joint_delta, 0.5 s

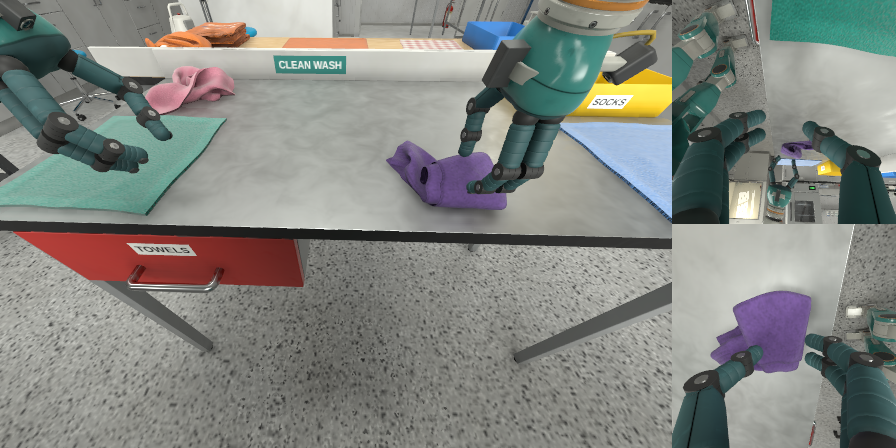R joints 110 65 -124 122 74 -48 -90, 408 -235 866, 19 -4 -98, -97 11 -19, 46, tips 0 -32 146, 12 31 147, -12 31 147. L joints 77 64 -80 89 125 -60 -166, 469 162 902, -12 -57 -82, 98 -21 0, 41, tips 0 29 146, 12 -28 147, -12 -28 147. Torso joints 483. Base. Head -10 48. Camera 186 -14 1037, 66 -12 -74, -17 -98 0

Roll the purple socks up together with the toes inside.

R425498507596178416753501t500501500i500499500m500500500 L500500500500500500500501t500499500i500500500m500499499
